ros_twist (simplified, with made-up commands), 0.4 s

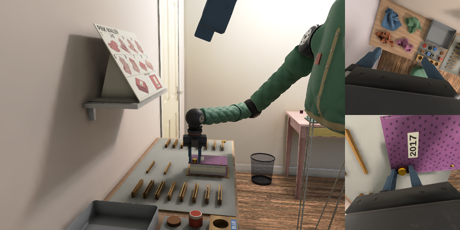R 611 -227 85, 0 -1 -100, -100 -4 0, 33. L 587 761 604, 36 2 -93, 4 -100 0, 110. Base. Camera 599 1050 573, 9 -97 -21, -100 -9 -1

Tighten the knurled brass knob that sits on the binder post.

right_twist: {linear: {x: 0.000, y: 0.000, z: 0.001}, angular: {x: 0.01, y: -0.01, z: 1.96}}
right_gripper: {position: 0.033}
left_twist: {linear: {x: 0.000, y: 0.000, z: 0.000}, angular: {x: 0.00, y: 0.00, z: 0.00}}
left_gripper: {position: 0.110}
cmd_vel: {linear: {x: 0.000, y: 0.000}, angular: {z: 0.000}}
